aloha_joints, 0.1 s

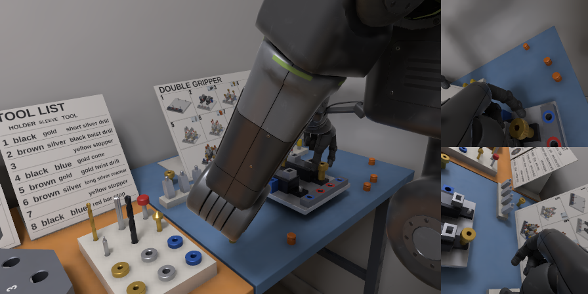R joints 50 27 -41 74 75 -78 -49, 536 -137 152, 0 0 -100, 25 97 0, 21, tips 15 22 124, 15 73 125, 6 44 74, -10 40 66, -22 39 60. L joints 28 11 -58 108 26 -75 7, 344 -89 95, 1 0 -100, -53 85 -1, 10, tips 2 -30 125, 29 -66 125, 7 -44 70, -10 -42 62, -22 -41 56. Torso joints 396. Base. Camera -187 456 425, 84 -42 -36, -46 -88 -4
[0.483, 0.186, -1.009, 1.883, 0.446, -1.302, 0.126, 0.10, 0.002, -0.030, 0.125, 0.029, -0.066, 0.125, 0.007, -0.044, 0.070, -0.010, -0.042, 0.062, -0.022, -0.041, 0.056, 0.873, 0.465, -0.709, 1.283, 1.308, -1.359, -0.859, 0.22, 0.015, 0.022, 0.124, 0.015, 0.073, 0.125, 0.006, 0.044, 0.074, -0.010, 0.040, 0.066, -0.022, 0.039, 0.060, 0.396, 0.000, 0.000, 0.000]

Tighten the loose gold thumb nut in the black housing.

[0.482, 0.186, -1.010, 1.884, 0.445, -1.302, 0.126, 0.18, 0.018, -0.025, 0.125, 0.015, -0.070, 0.125, 0.007, -0.044, 0.070, -0.010, -0.042, 0.063, -0.021, -0.041, 0.056, 0.872, 0.466, -0.709, 1.284, 1.308, -1.359, -0.859, 0.22, 0.015, 0.022, 0.124, 0.015, 0.072, 0.125, 0.006, 0.044, 0.074, -0.010, 0.040, 0.066, -0.021, 0.039, 0.060, 0.396, 0.000, 0.000, 0.000]
